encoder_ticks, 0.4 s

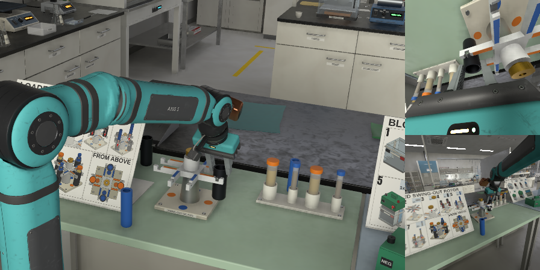R joints 37 -8 114 6 48 -14, 554 -348 925, 39 -19 -90, 44 90 0, 37. Camera -808 -219 1570, 92 -5 -38, -3 -100 6
2468,1961,3342,2121,2598,1893,37

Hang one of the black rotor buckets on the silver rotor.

2468,1962,3344,2121,2596,1893,27
